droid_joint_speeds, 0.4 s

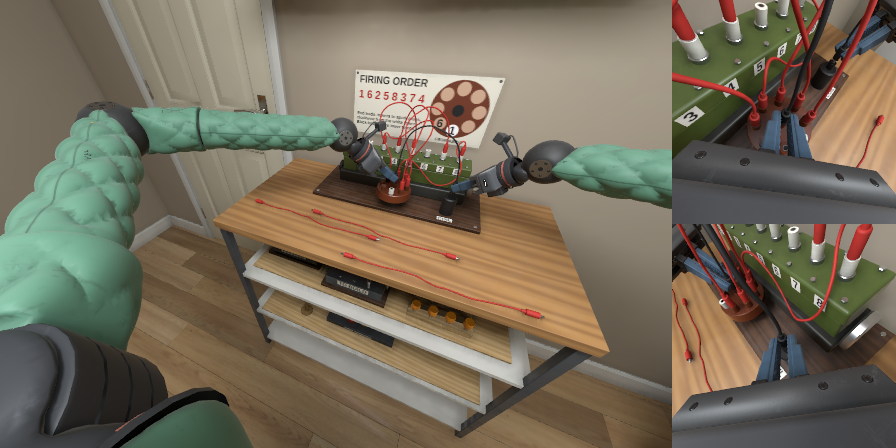R joints 104 44 -107 108 94 -30 4, 826 -36 948, 38 66 -65, 87 -50 0, 11. L joints 100 55 -103 109 103 -33 -12, 825 153 942, 39 -66 -64, -86 -50 0, 10. Torso joints 534. Base. Camera 141 36 1304, 70 32 -64, 41 -91 0

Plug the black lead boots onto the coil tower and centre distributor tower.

[-0.05, -0.02, -0.07, -0.03, -0.05, 0.08, 0.00, 1.00, -0.09, -0.02, -0.01, -0.03, -0.04, 0.06, -0.02, 1.00, 0.000, 0.000, 0.000, 0.000]
